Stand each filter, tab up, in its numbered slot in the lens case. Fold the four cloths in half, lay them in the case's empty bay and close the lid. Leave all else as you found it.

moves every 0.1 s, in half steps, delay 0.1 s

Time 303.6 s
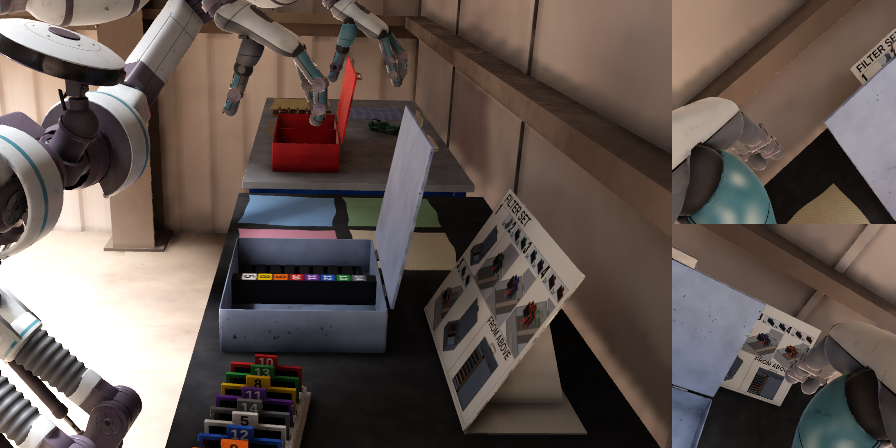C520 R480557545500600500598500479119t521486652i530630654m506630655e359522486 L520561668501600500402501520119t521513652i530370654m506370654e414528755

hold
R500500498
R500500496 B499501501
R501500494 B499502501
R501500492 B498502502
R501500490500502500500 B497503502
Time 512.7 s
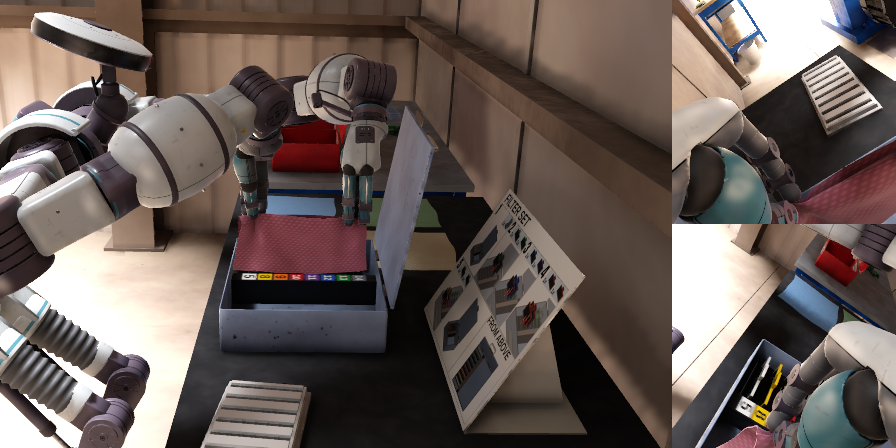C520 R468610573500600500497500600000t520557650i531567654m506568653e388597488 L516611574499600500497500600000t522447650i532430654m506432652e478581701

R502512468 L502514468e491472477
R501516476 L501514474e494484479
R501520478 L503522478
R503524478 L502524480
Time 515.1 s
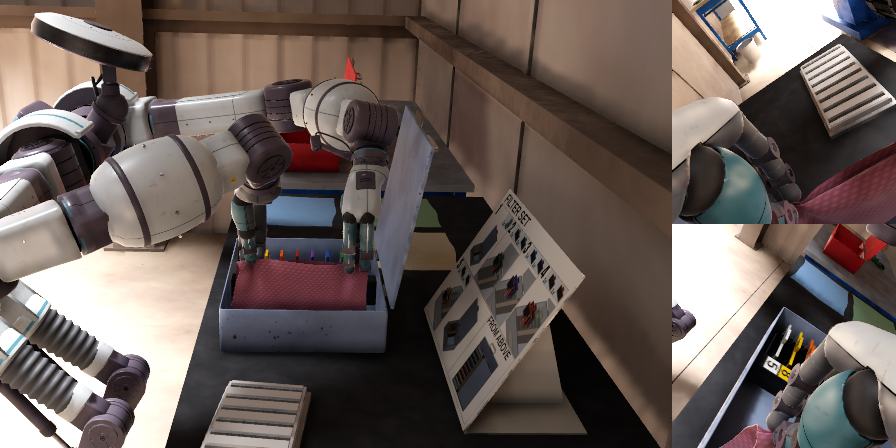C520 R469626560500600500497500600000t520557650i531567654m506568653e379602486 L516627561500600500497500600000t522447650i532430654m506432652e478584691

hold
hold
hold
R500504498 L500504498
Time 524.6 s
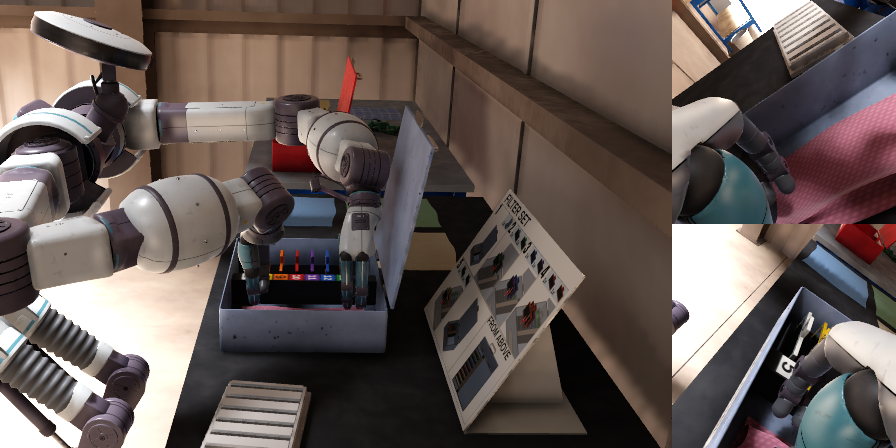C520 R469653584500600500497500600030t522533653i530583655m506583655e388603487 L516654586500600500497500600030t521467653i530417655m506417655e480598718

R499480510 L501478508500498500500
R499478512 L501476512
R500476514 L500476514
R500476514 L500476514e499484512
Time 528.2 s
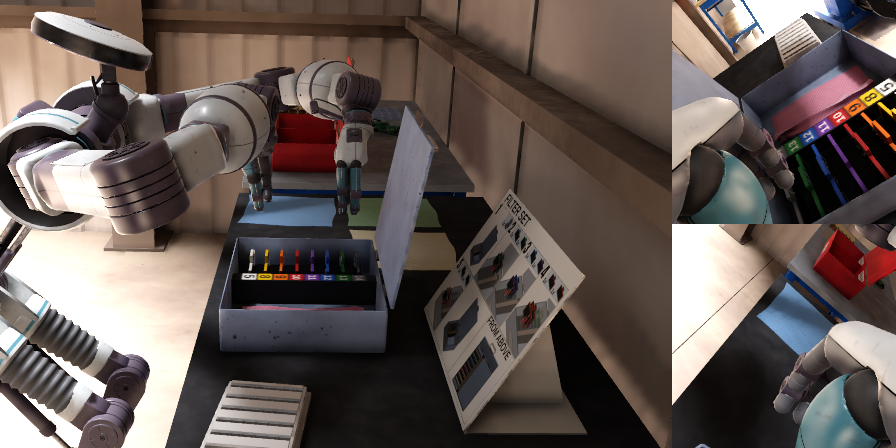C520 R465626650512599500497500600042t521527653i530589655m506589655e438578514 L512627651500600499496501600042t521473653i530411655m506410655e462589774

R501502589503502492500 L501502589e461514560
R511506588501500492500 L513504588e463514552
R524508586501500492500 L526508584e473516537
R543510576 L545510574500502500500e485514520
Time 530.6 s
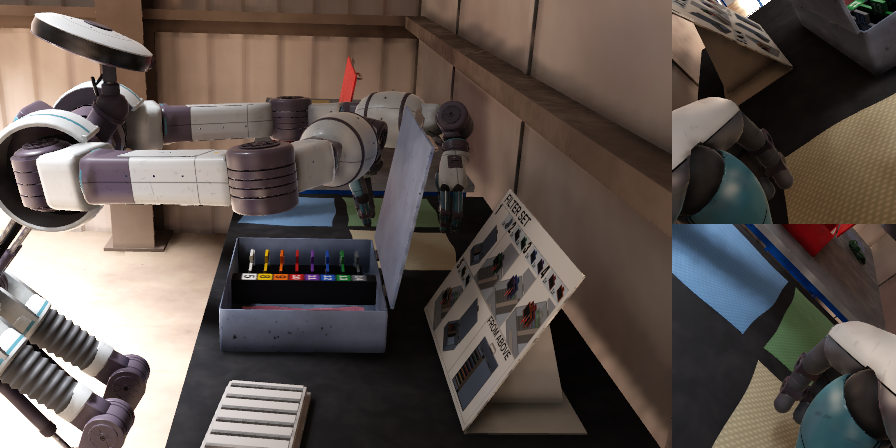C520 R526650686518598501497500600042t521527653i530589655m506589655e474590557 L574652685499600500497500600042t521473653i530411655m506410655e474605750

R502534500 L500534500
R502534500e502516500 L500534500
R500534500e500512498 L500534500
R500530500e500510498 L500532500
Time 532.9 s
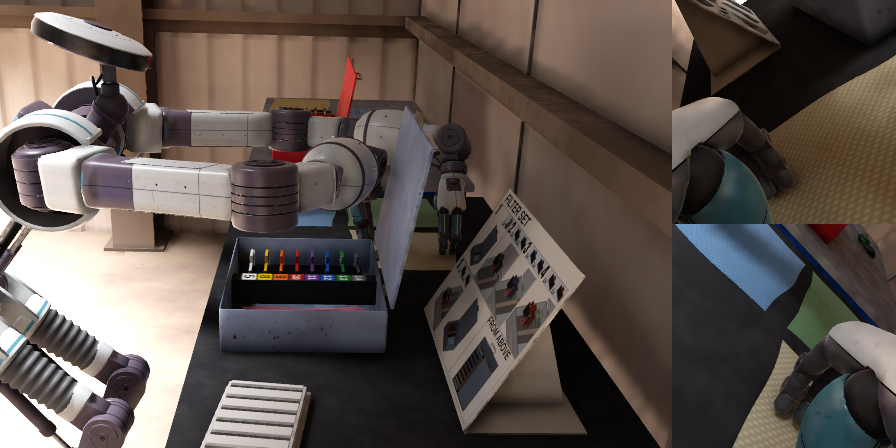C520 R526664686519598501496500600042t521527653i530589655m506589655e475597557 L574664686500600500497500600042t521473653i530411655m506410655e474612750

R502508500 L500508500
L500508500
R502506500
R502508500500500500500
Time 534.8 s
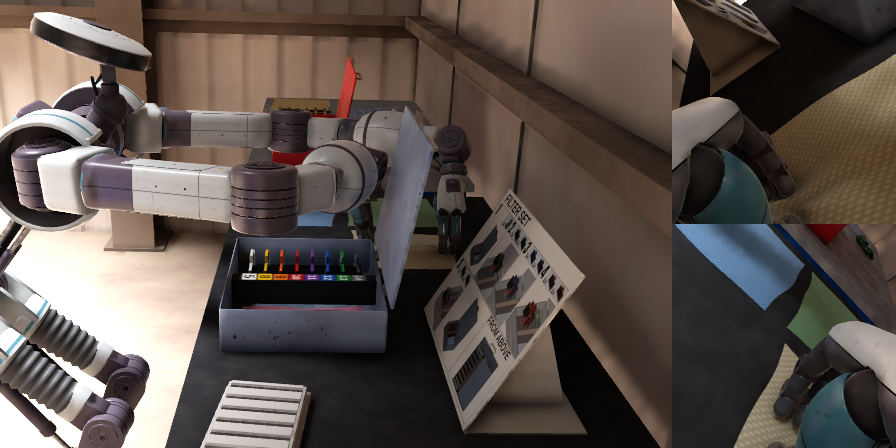C520 R527665686519598502497499600017t523543650i530579653m506582653e475599557 L574665686500600499497501600009t523451648i530425652m506417652e474613750

Rt499488503i500505502m500502502 Lt500496499i500506499
R500504500i500510503 Lt499504502i500501501m500502501
R502506500i500512504 L500508500t499507503i500499501m500500501
Rt500498501i500507502m500499500 L502508500t499507503i500497501m500500501
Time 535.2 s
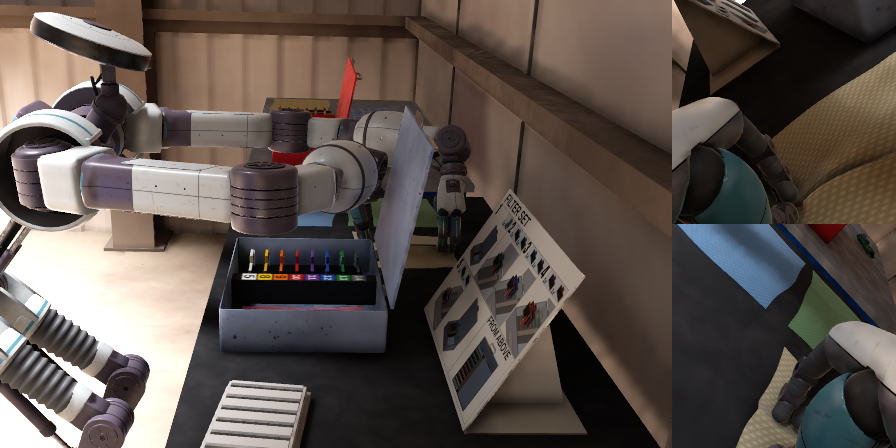C520 R527665686519598501497499600027t522533653i530578653m506584655e475598557 L574666686500600500497500600005t522451649i530429652m506423652e474613750

R502508502i500505502 Lt499507503i500496502m500498501
Ri500506502 L502508502t499510503i500493502m500496502
Ri501507502 Lt499512503i500492502m500495502
Ri501508502 Lt499513503i500492502m500495502
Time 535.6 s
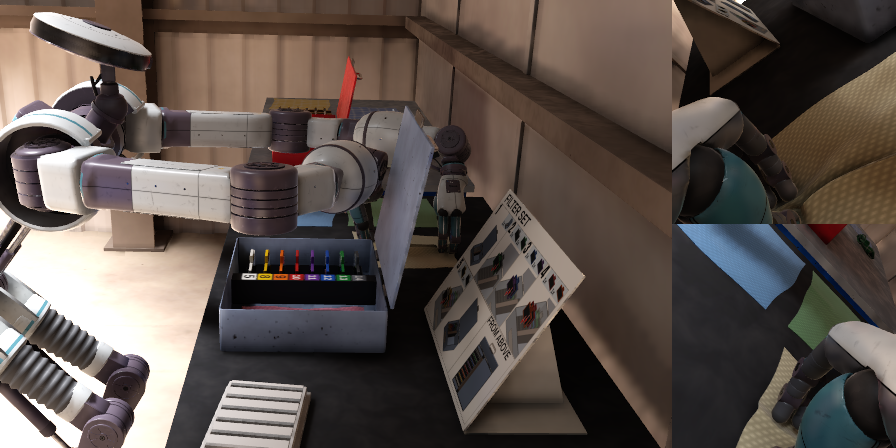C520 R527665686519598501496499600025t522534653i530577653m506582654e475598557 L574665686500600500497500600013t522456651i530424653m506422653e474613750

R502506502i501509502 Lt499513503i500493502m500495502
Rt500501500i500505502m500498500 Lt499508502i500497501m500499501
R500508502t500502500i500503501m500499500 L502510504t499506501i500499501m500500501
Rt500508498i500498499m500498499
Rt501514496i500493498m500496498 L502510504t499506502
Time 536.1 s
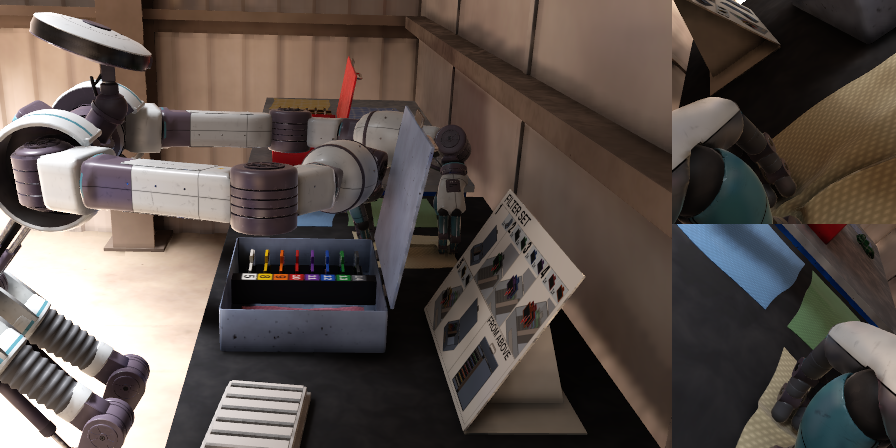C520 R527665686519598501497499600023t522536653i530578654m506581654e475598557 L574665686500600500497500600020t522461652i530420655m506420654e474613750

Rt501515496i500492498m500495499 Lt500502501i500502500m500502500
Rt502518494i500487496m500494498 L502510502t500499500m500501500
Rt502517494i500487496m501494498 L502508502t501491498i500509498m500504499
Rt501510497i500491498 Lt502484495i500513496m500506498
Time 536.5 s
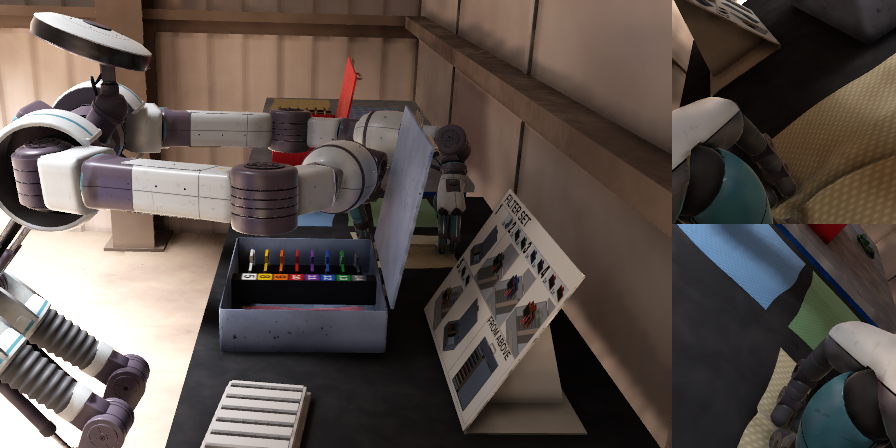C520 R526666686519598501497499600000t523554648i530570652m506575652e475599557 L574665686500600500497500600020t521461653i530421655m506421655e474613750

R502504500t500500501i500497500m500499501
R502506500t500496502i500499500 Lt500493498i500504499
Rt499484505i500509503m499505503 L502506502t499500500i500501500m500501500
Ri500511503 Lt499501501i500500501
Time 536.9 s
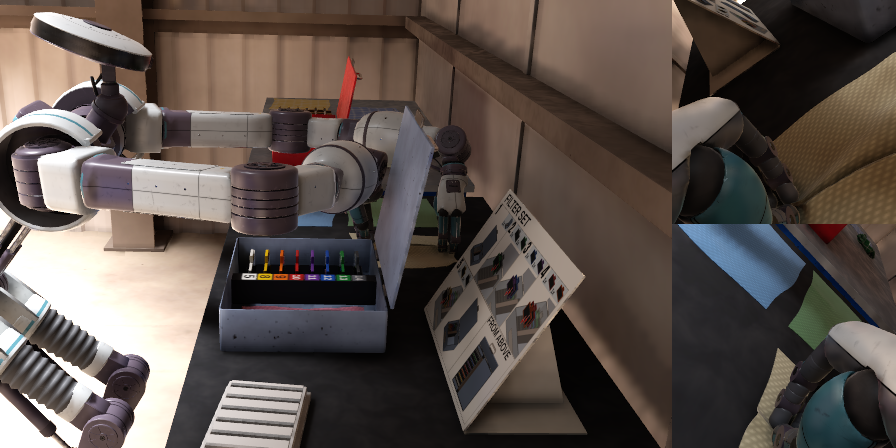C520 R526665686519598501497499600000t522553649i530568652m506573653e475599557 L574665686500600500497500600002t523450650i530430652m506425653e474613750

R502502500i500513503 L502502500t499502501
Ri500513504
Ri500512503 Lt500499500i500501500m500502500
Lt500499500
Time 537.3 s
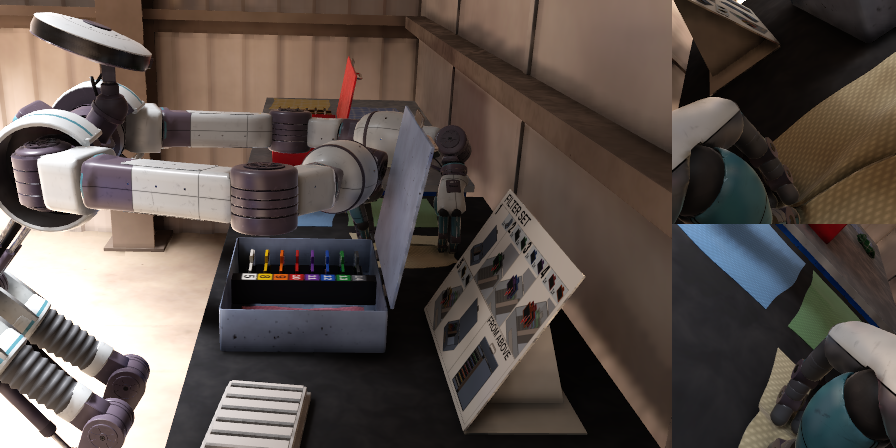C520 R527665686519598501496500600015t521540653i530574654m505577654e475598557 L574665686500600500497500600003t522451651i530430653m506426653e474613750

Ri500510502
hold
Ri500509502 Lt500502501i500499501m500500501
Ri500509503 Lt500503501
R502502504 Li500498500
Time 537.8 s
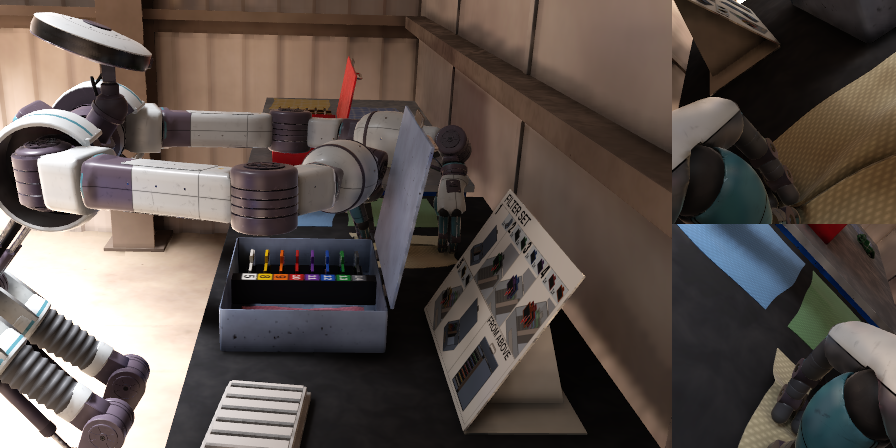C520 R527665686519598501496499600017t521539653i529577654m505577654e475598557 L574665686500600500497500600003t522452651i530430654m506427654e474613750

R502496504t500499500i501509502m500501500 Lt499503501i500499500
R502492500502500502500t500495500i501512501m500504500 Li500499500
R501492494506500503500t500492500i501512500m500507500 Lt499503501
R501494490508502503500t500490500i500506499m500510500 Li500499500
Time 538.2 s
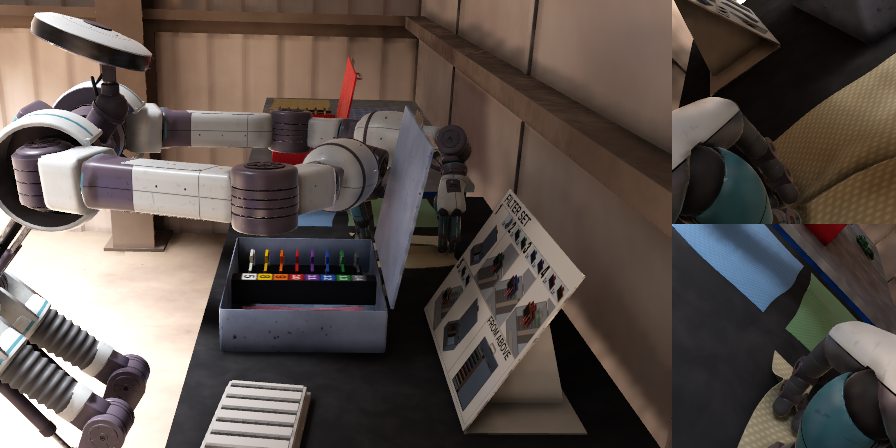C520 R527663685518598503496498600030t521535653i530590656m505581654e474599556 L574665686500600500497500600005t522453652i530429654m506426654e474613750

Rt500490500i500502498m500510500
Rt500493500 Lt499503501i500499501
R502502502i500500499
hold
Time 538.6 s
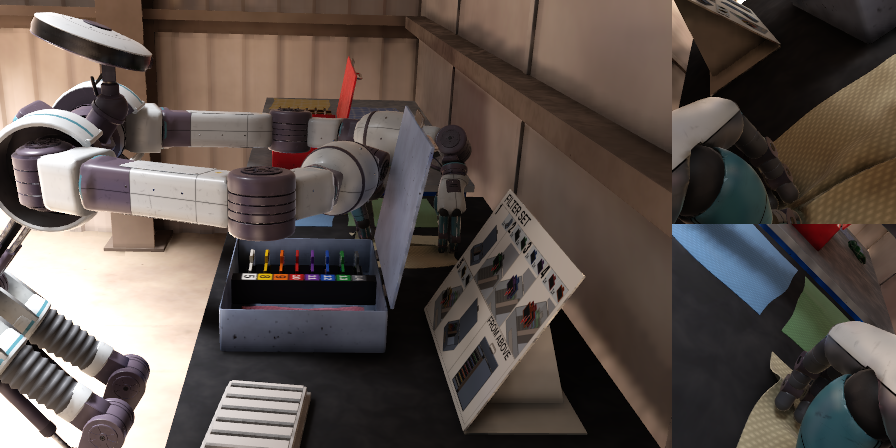C520 R527663685517598505497496600045t521525653i530592654m505591654e474600555 L574665686500600500497500600006t522454652i530428654m506427654e474613750

hold
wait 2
R500504500
R500506500
R500510500
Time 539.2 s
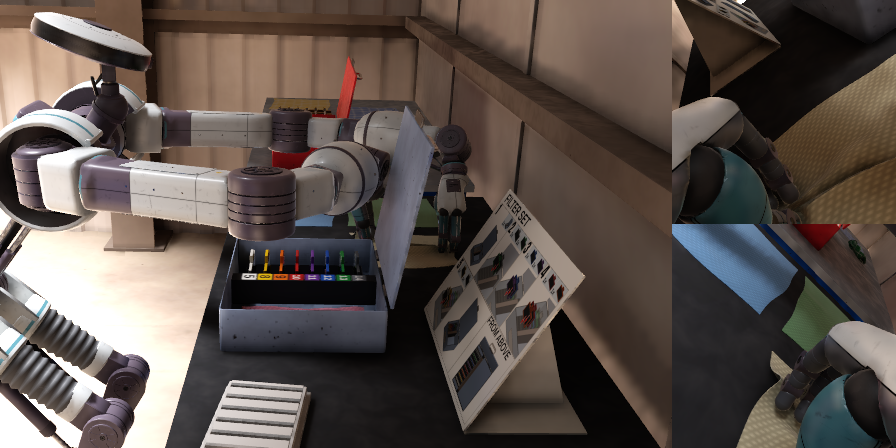C520 R527663685517598505497496600046t521525653i530592654m505591654e474600555 L574665686500600500497500600007t522454652i530428655m506427654e474613750

R502510500
hold
hold
hold
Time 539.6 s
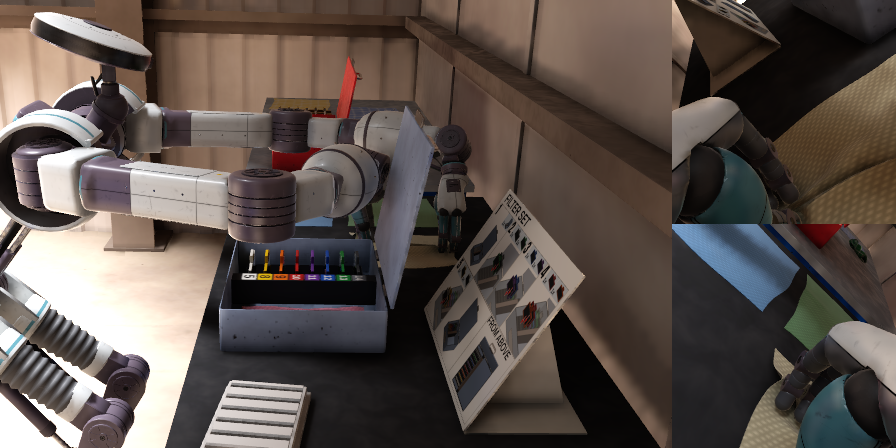C520 R527665685517598505497496600046t521525653i530592654m505591654e474601555 L574665686500600500497500600007t522454652i530428655m506427654e474613750

hold
R500504500
R502506500
R502508500
R502508500
R502508500
hold
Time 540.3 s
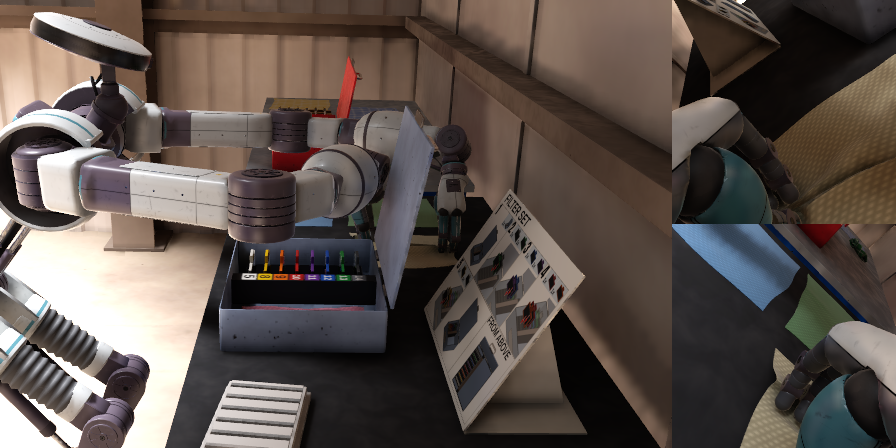C520 R527665685517598504497496600046t521525653i530592654m505591654e474601555 L574665686500600500497500600007t522454652i530428655m506427654e474613750

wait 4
Rt500499501
hold
hold
R502508500
Rt500498500
hold
hold
R502508500498500500500
hold
R502508500498500500500
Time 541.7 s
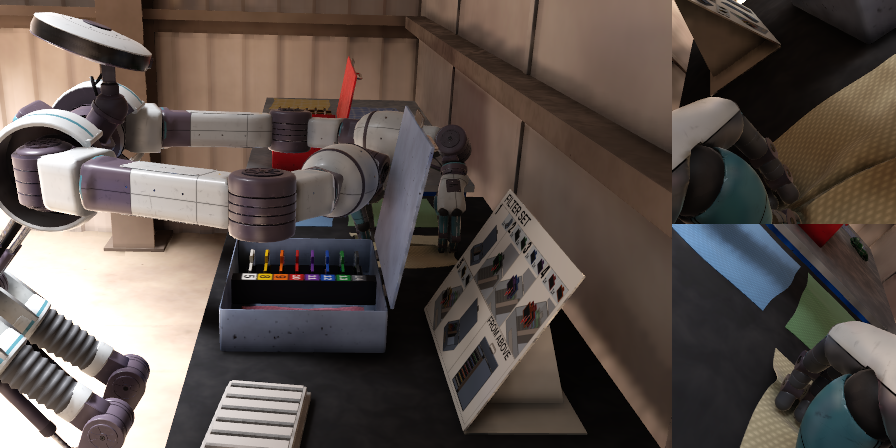C520 R527665685517598503498497600046t521525653i530591654m505591654e474600556 L574665686500600500497500600007t522454652i530428655m506427654e474613750

R502510500
Ri499500501
hold
hold
hold
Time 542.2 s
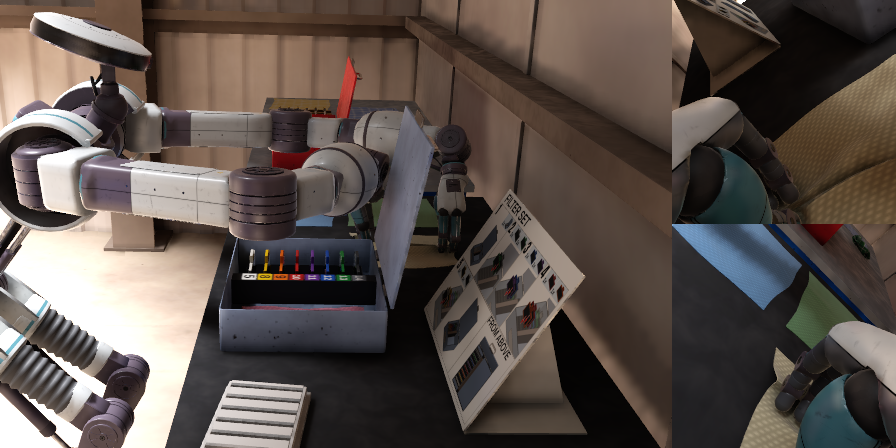C520 R527665685517598503497497600046t521524653i530591655m505591654e474600556 L574665686500600500497500600007t522454652i530428655m506427654e474613750

hold
Lt500499500i500502499m500501500
R504508498i500501500 Lt501489497i499508497m500504499
R504508498500500500500t500500499 L502508502t502478492i499515494m500508497
Ri500501500 L502508500t503473488i499517493m500510496
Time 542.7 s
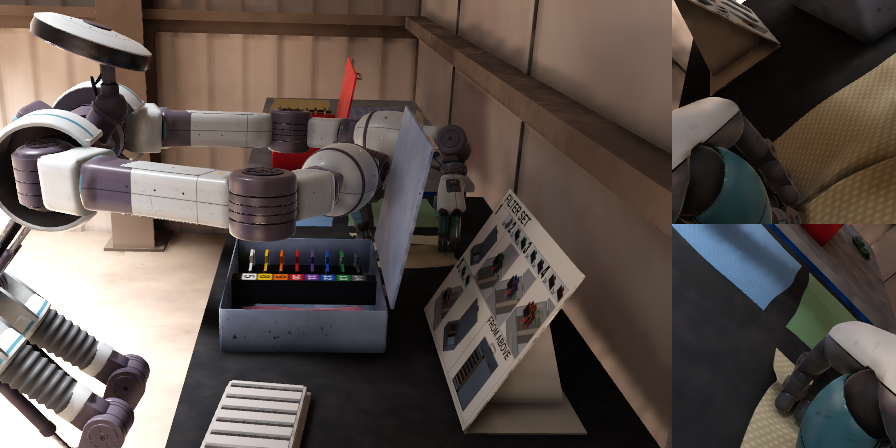C520 R527665685517598504497497600047t521524653i530591655m505591654e474601556 L574665686500600500497500600000t522450652i529432653m506430653e474613750

Rt500503500i500498500m500498500 L502508500t503474488
Rt500505500i500497500m500499500 L502510500i500518492m501507497
R502510500t501512498i500492498m500497499 Lt504474488
Rt502520496i500486497m501494498 Lt504473488
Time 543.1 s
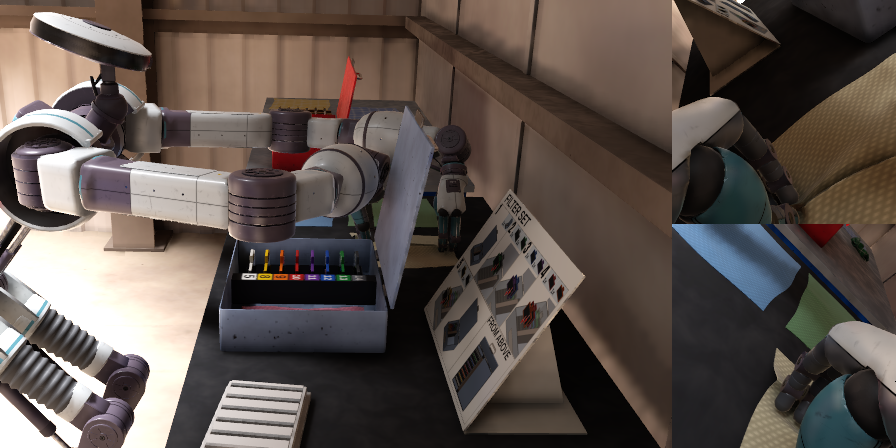C520 R527665685517598504497497600043t521527653i530591655m505590654e474601555 L574665686500600500497500600000t522450651i530431653m506433652e474613750

Rt502520495i500484496m501493498 Li499519492
Rt501516496i500486497m500493499
Rt500506499i500493499
Rt500500501m500496500
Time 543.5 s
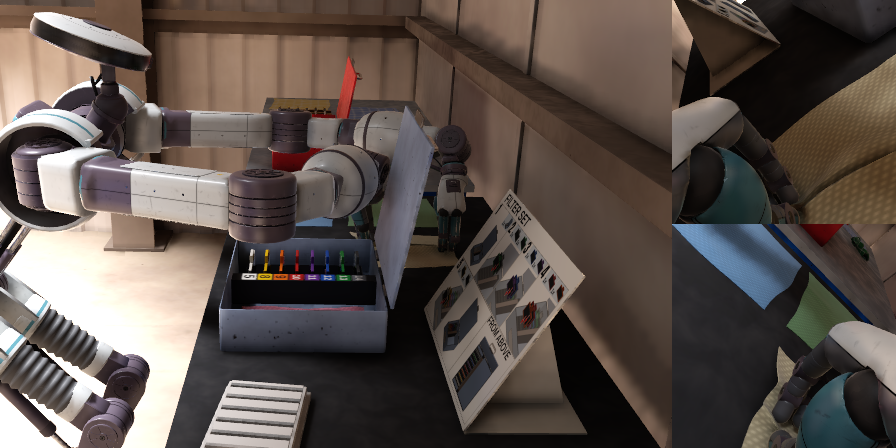C520 R527666685517598504497497600008t523549648i530575651m506581652e474601555 L574665686500600500497500600000t522450651i529431653m507433652e474613750

R504506500t499494503i500501502m500499501 L502508500
R504508500t499491503i500503502
Rt499492503m500500501
Ri500504502 L502510500
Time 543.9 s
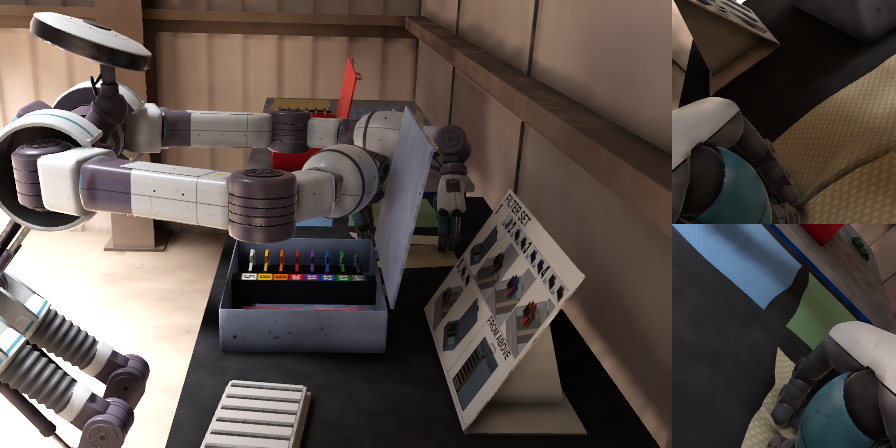C520 R527666685517598504497497600013t522543651i530574652m506580653e474601556 L574665686500600500497500600000t522450651i529431653m507433652e474613750

Rt499495502m500500501
Rt499494502i500505502
Rt499495502i500504502
Rt500498501
R502510498t500502500i500501501m500498500
Rt500503499i500499500m500497499
Rt500504499
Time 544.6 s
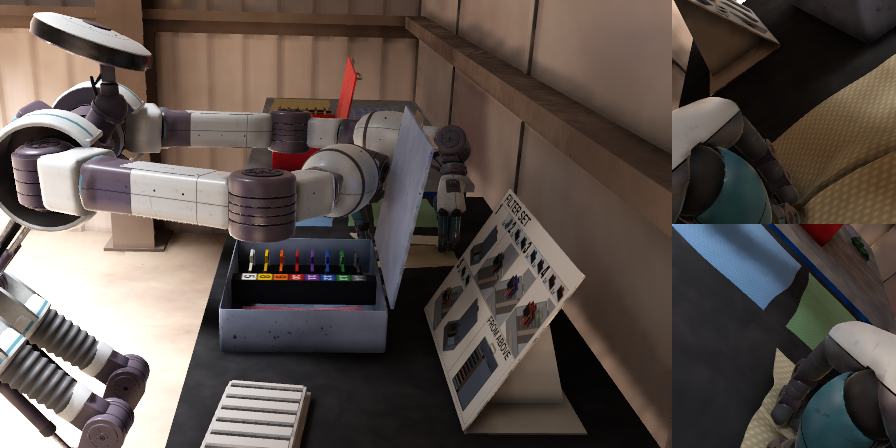C520 R527665685517598504497497600014t522542652i530575654m506579654e474601556 L574665686500600500497500600000t522450651i529431653m507433652e474613750

Rt500509498i500495499m500496499
R502508498t501512497i500493498m500496499
Rt502520492i500486495m500493497
Rt503521491i500483494m500492497
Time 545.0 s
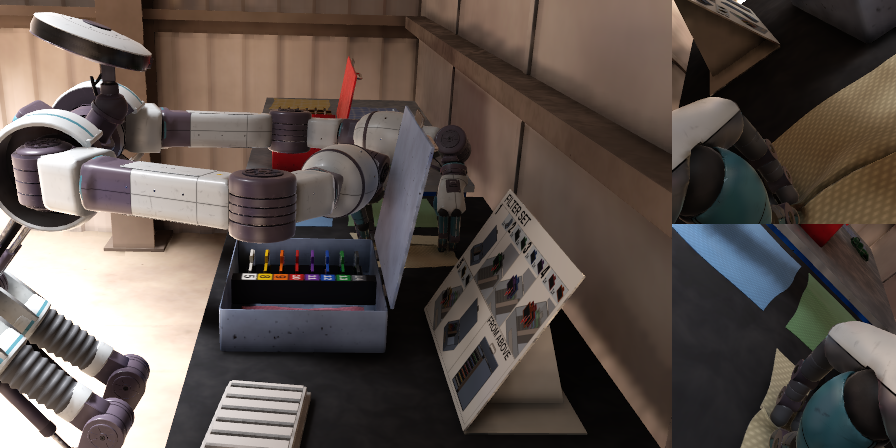C520 R527665685517598504497497600000t522553650i530572653m506573652e474601556 L574665686500600500497500600000t522450651i529431653m507433652e474613750

R502508498
R502510498t503519492m500495499
Ri499483494m501495499
Rt503520491i499482493
Rt503521491m500494498
Ri498481493
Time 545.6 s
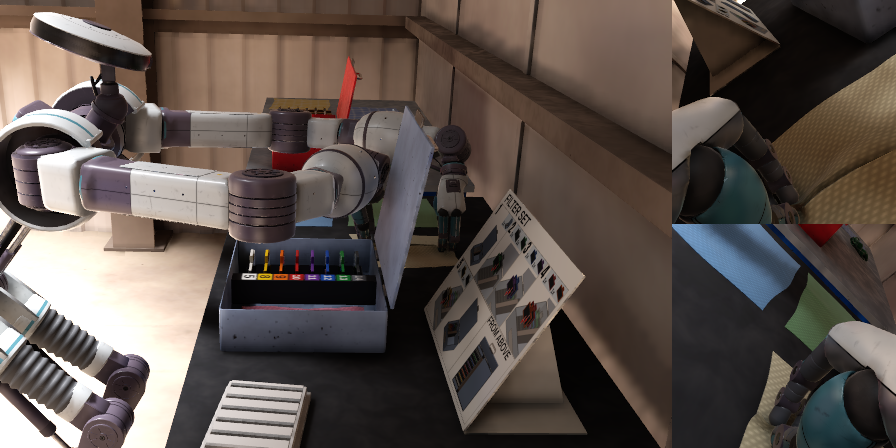C520 R527665685517598504498496600000t523554650i531571653m506569652e474601556 L574665686500600500497500600000t522450651i529431653m507433652e474613750

hold
Rt503522491m501494498
Rt504523490i500480492
Rm501494498
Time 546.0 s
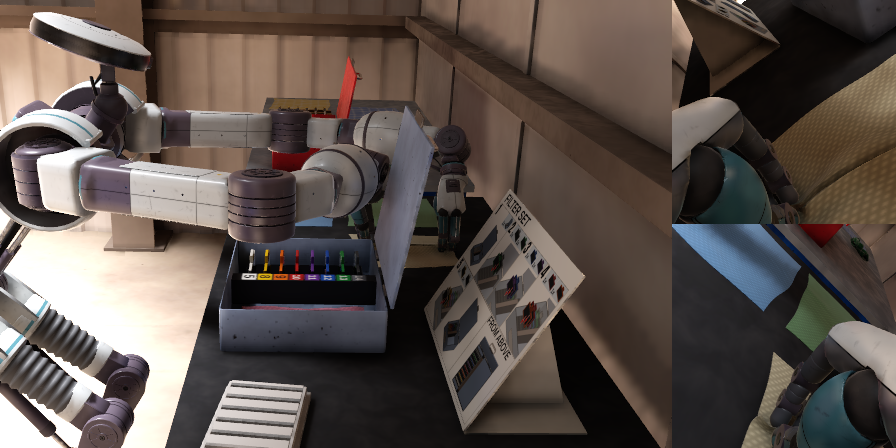C520 R527665685517598504497496600000t522554650i530571654m506568652e474601555 L574665686500600500497500600000t522450651i529431653m507433652e474613750

R504510498m500493497 L502508500
R502504498t503523489 L502502500
R500498498i498480492 L502494500
R502490500 L502488500
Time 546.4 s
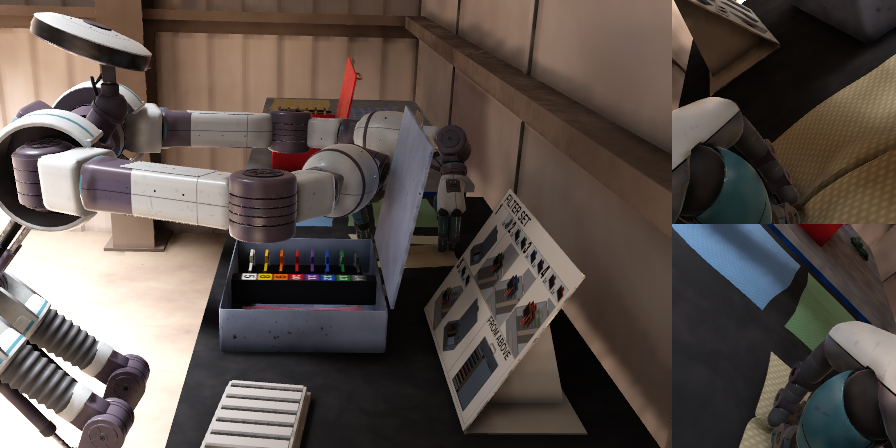C520 R527665685517599504497497600000t521554650i531569654m506567652e474601555 L574665686499600500497500600000t522450651i529431653m507433652e474613750

R500484500t504524489 L500482500m500506497
R500480500t503518493i498485494m500496499 L500480500
R498482500t502512496i499489496m500498500 L500480500
R500482500t502508498i499491497m500499500 L500482500
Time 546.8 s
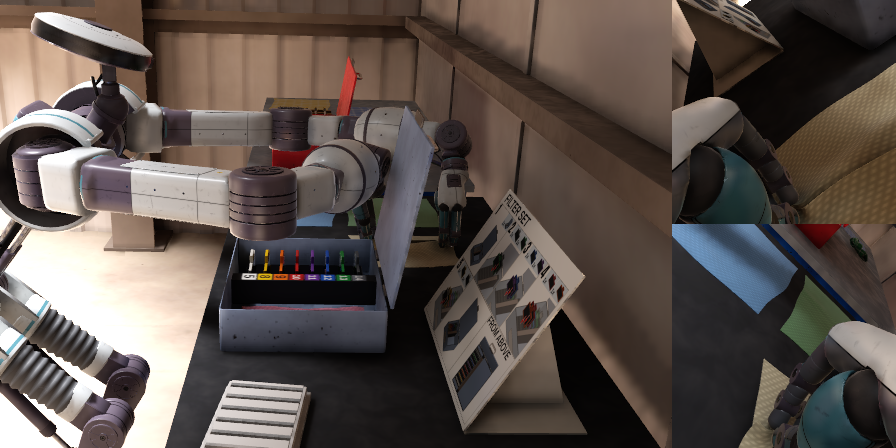C520 R527661685517598503497497600000t520554651i530569654m506567653e474599555 L574661686500600500497500600000t522450651i529431653m506433652e474611750

R500482500 L500482500
R502476500m501498499 L500478500
R500472500t503509497e500482502 L500474500
R500468500i500490497e498478500 L500468500
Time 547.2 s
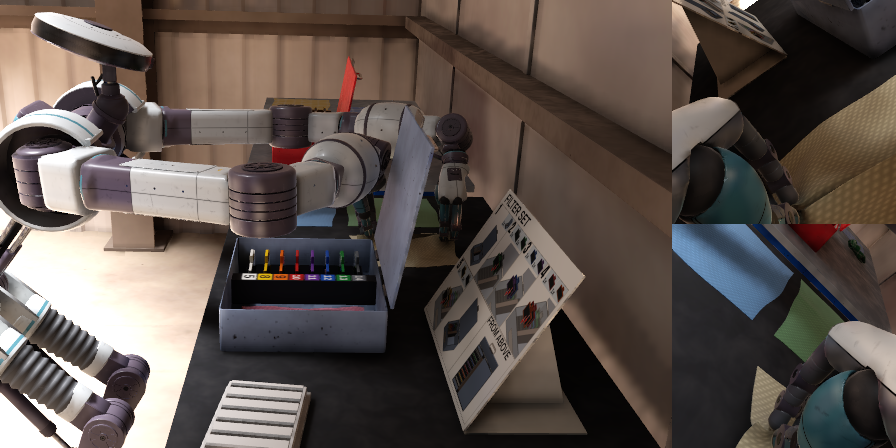C520 R527656685517598503497497600000t520554651i530569654m506567653e474597555 L574657686500600500497500600000t522450651i529431653m506433652e474609750

R500466500e498480500 L500464500
R500464500e498482500 L500462500
R500464500m500498499 L500466500
R500464502t502510496 L502464500
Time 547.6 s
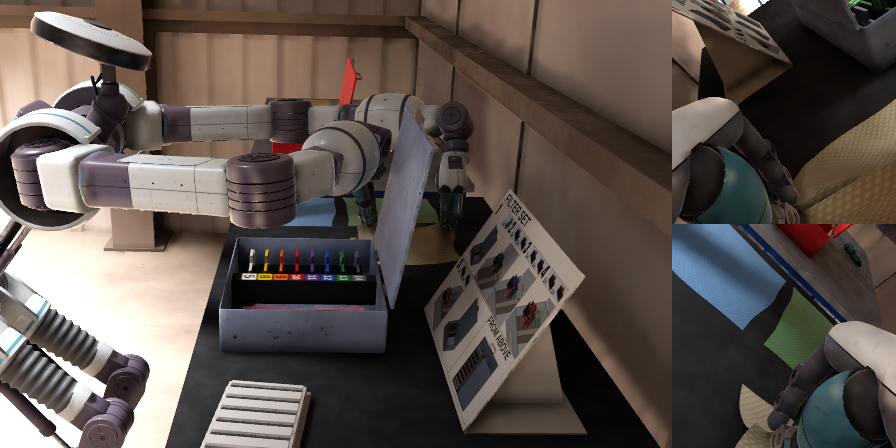C520 R527650685517598503497497600000t520553652i530568655m506566653e473594555 L574650686500600500497500600000t522450651i529431653m506433652e474606750

R500464502 L500462500
R500464500 L500462500
R500462500 L500464500e498476498
R500464500e498478502 L500464500
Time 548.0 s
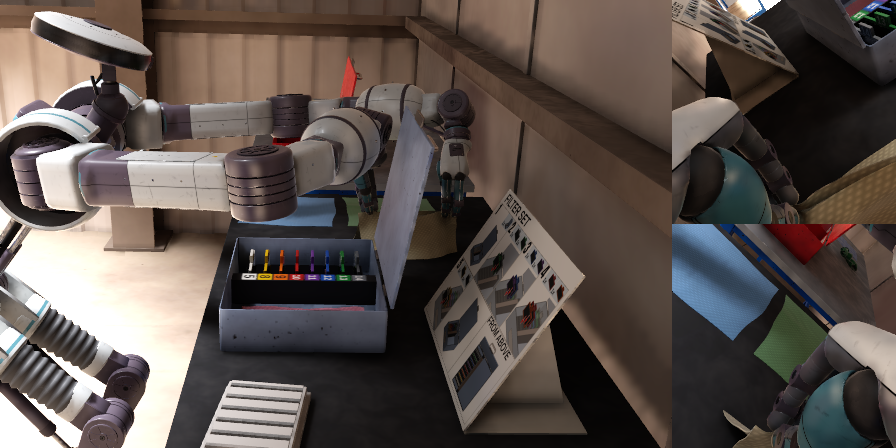C520 R527642685517598504497497600000t520554651i530568655m506566653e473591556 L574642686500600500497500600000t521450651i529431654m506433652e475602749

R500464500e498478502 L500462500
R500462500e498480502 L500462500
R500466500e498488500 L498466500
R496460500e498484500 L496462500
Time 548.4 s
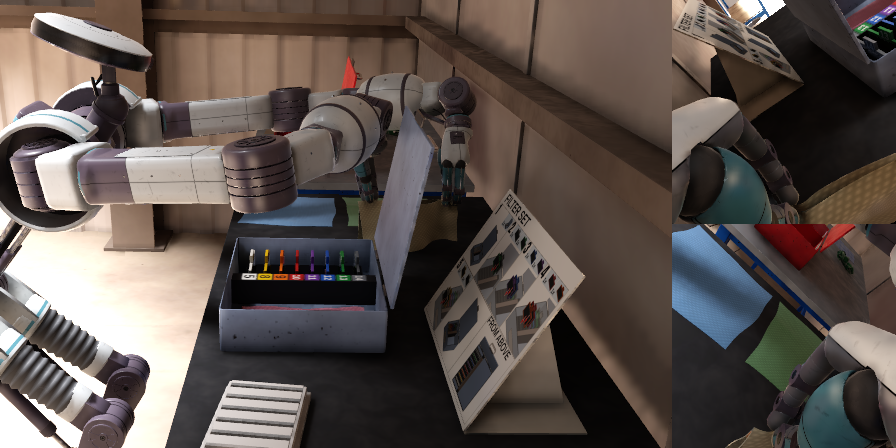C520 R527633685517598504497497600000t520555651i530568655m506566653e473586556 L574633686500600500497500600000t521450651i529431654m506433652e475596748

R488466499e495484495 L488468499
R480468500t503509497i499492497m500498499e493480493 L480466498
R470472498t503512496i499490496m500497499e491482489 L470468498
R468480498t504516493i499487494m500495498e491484489 L470478500
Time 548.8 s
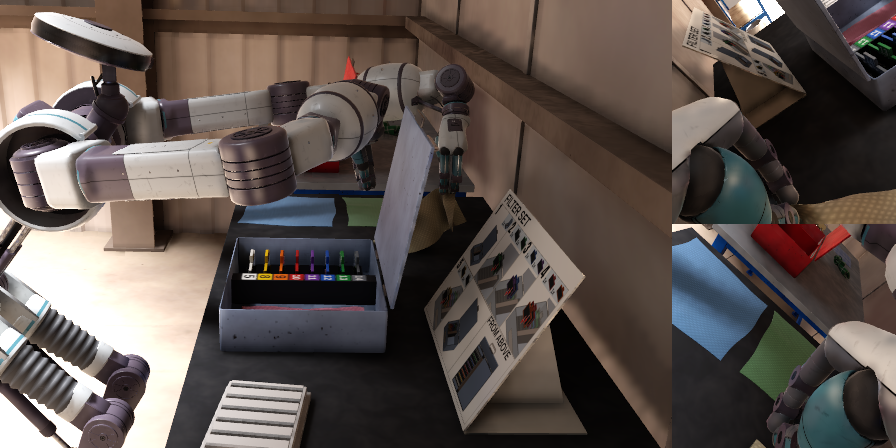C520 R523627685517598504497497600000t520556651i530566654m506566653e471583555 L570627686500600500497500600000t521450651i529431654m506433652e473594752

R482488498t505519492i499485493m500494498e495490493 L482488500
Rt505522490i499483492m500493497e498502496 L494502499
Rt506524489i499482492
Rt505520491i499484493m501495497
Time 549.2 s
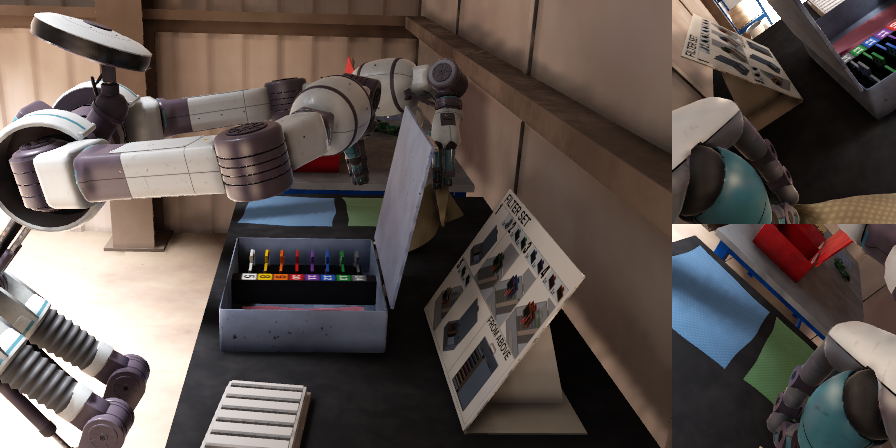C520 R521625685517598504497497600000t520557650i531566654m505565653e471582554 L568625686500600500497500600000t521450651i529431654m506433652e472593755

Rt503512495i499489496m500497499
Rt502505498i499494498m500499500
Rt501497500i499499499m500501501
Rt501494501i499501500m500502501
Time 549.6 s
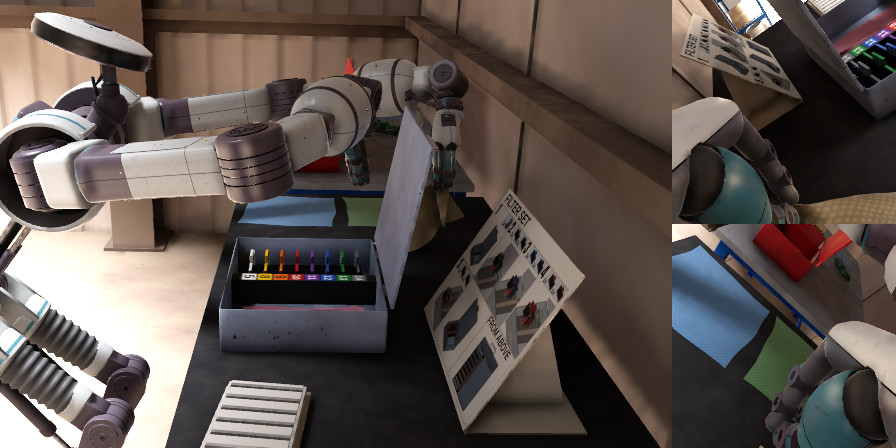C520 R521625685517598504497497600000t520555651i532566654m506566653e471582554 L568625686500600500497500600000t521450651i529431654m506433652e472593755

Rm500502501
hold
Rt501503499i500497499m500499499
Rt502508497i500495498m500497498
Rt516511497i501510503m500506503
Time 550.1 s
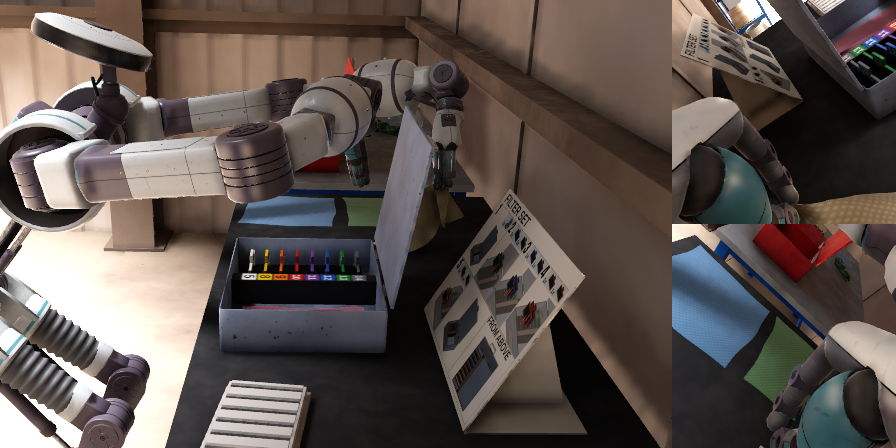C520 R521625685517598504497497600000t521552651i531567654m506567654e471582554 L568625686500600500497500600000t521450651i529431654m506433652e472593755

Rt542526487i505556502m499538510
Rt554540472i508592480m499585500
Rt541549457i505587466m501599478
Rt510550452m502577466
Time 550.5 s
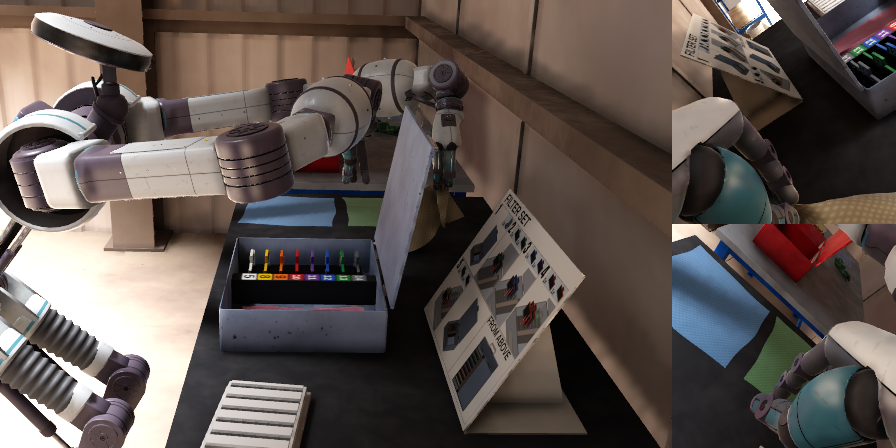C520 R521625685517598504497497600031t571584632i538642648m504631661e471582554 L568625686500600500497500600000t521450651i529431654m506433652e472593755

Rt495535466m502538473
Rt495517482i499504496
Rt498501501i495488510m500490508
Rt499482513i488449530m499438524
